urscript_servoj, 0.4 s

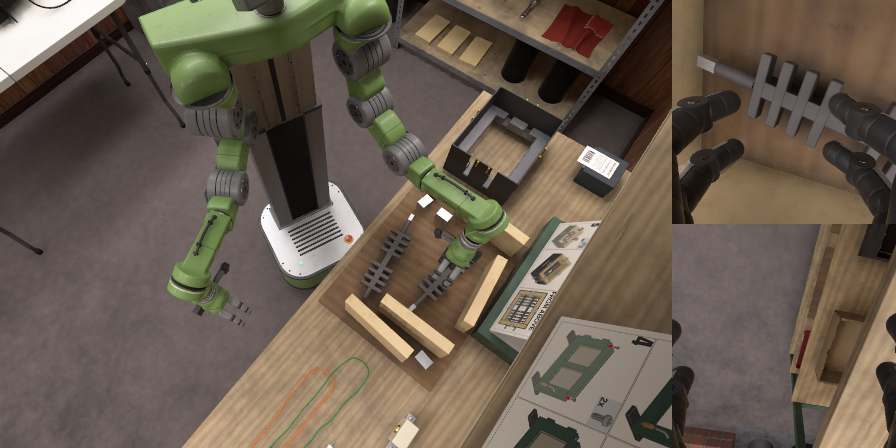R joints 34 -25 88 53 68 -157 -2, 402 -409 159, 0 1 -100, 80 60 0, 126, tips 18 -74 147, 18 74 147, -18 74 147, -18 -74 147. L joints 11 15 39 56 75 -136 -11, 598 200 112, 10 -37 -93, -50 78 -36, 55, tips 18 36 147, 18 -36 147, -18 -36 147, -18 36 147. Torso joints 740. Base. Camera 790 -216 1305, -36 16 -92, 46 89 -3
servoj([0.5864, -0.4411, 1.5404, 0.9244, 1.1884, -2.7385, -0.0388]) # right
rq_move(0) # right
set_thumb([0.018, -0.074, 0.147]) # right
set_index([0.018, 0.074, 0.147]) # right
set_middle([-0.018, 0.074, 0.147]) # right
set_ring([-0.018, -0.074, 0.147]) # right
servoj([0.1901, 0.2682, 0.6723, 0.9825, 1.3021, -2.3781, -0.1889]) # left
rq_move(143) # left
set_thumb([0.018, 0.036, 0.147]) # left
set_index([0.018, -0.036, 0.147]) # left
set_middle([-0.018, -0.036, 0.147]) # left
set_ring([-0.018, 0.036, 0.147]) # left
set_torso([0.740])
set_base([0.000, 0.000, 0.0000])

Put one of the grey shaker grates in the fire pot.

servoj([0.5839, -0.4360, 1.5295, 0.9357, 1.1979, -2.7529, -0.0253]) # right
servoj([0.2044, 0.3251, 0.5138, 1.0109, 1.2427, -2.2495, -0.5769]) # left
rq_move(142) # left
set_base([0.000, 0.000, -0.0001])
